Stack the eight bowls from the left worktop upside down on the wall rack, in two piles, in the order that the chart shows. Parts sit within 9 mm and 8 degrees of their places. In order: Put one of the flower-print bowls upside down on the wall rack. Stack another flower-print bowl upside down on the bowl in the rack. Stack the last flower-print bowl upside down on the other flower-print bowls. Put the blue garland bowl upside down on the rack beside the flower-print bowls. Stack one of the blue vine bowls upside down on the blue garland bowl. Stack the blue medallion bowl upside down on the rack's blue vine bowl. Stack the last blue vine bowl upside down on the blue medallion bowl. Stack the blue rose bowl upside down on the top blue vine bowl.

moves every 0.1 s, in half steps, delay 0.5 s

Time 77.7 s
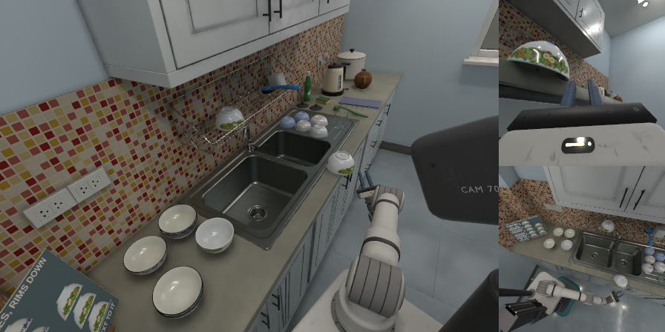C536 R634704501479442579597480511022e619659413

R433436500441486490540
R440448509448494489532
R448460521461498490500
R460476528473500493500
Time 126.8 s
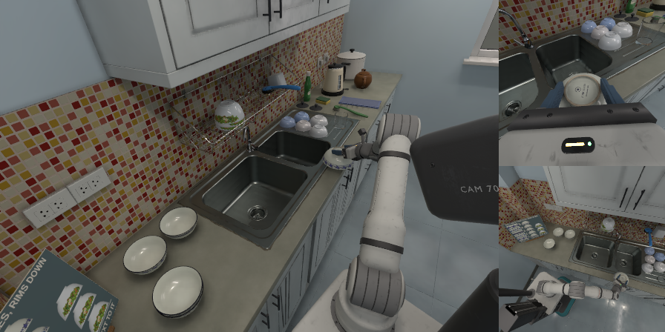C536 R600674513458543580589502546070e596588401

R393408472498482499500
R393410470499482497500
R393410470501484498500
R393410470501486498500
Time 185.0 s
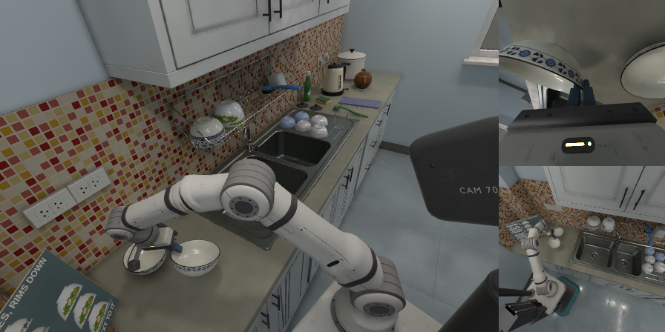C536 R436668380530594516405527517005e504573349

R596490582479526534500
R597496583481526533500
R597502583484526532500
R598508581487524531500
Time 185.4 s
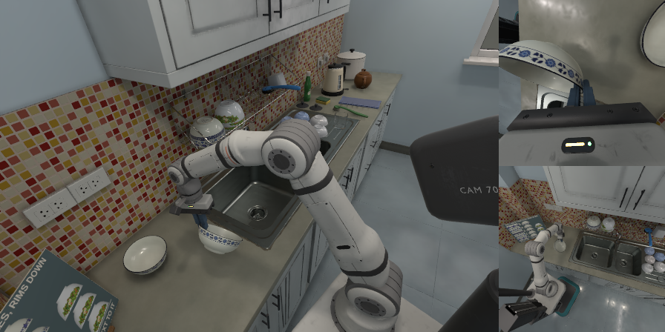C536 R455664396502599483404506528005e525563359

R601510580489524532500
R601512580488524534500
R603514579490524535500
R603516581492524538500
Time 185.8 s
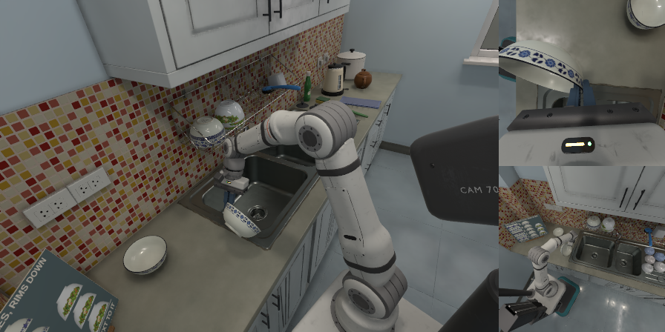C536 R476663414471591472412487547005e541561367

R603514581496524540500
R603512581499526543500
R604510581503528545500
R606508582507530544500
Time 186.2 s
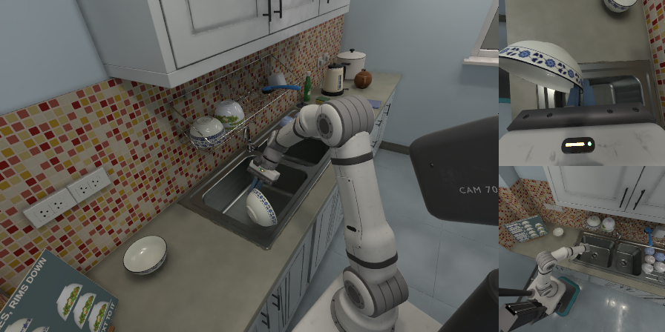C536 R497665431444578472428471563005e552564378

R609506581510532543500
R609504581512534544500
R612504580514536543500
R616504580517538542500
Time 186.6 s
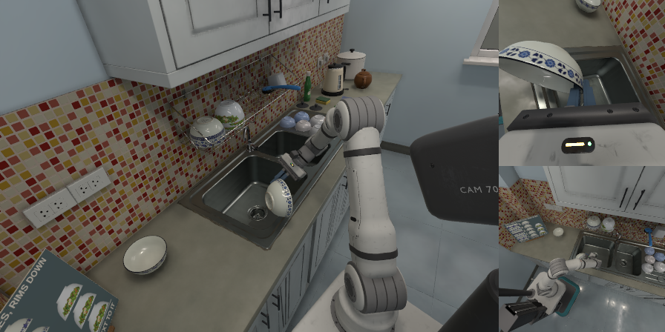C536 R519668448419556484453454575005e568572392

R617502578520540541500
R619502579520544541500
R620500580520546541500
R624500577520546539500
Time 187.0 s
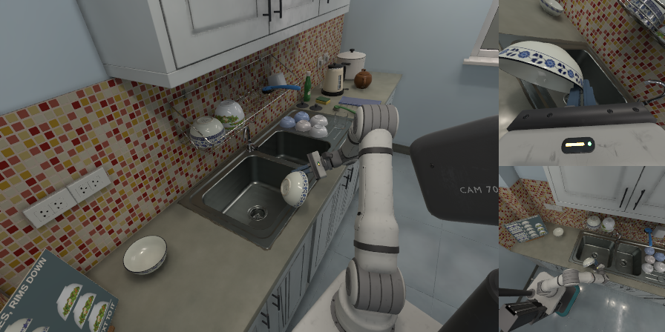C536 R542669466404527509489438578005e585585402

R623500574520548539500
R623502570521548542500
R623506563521548542500
R620514555522546544500
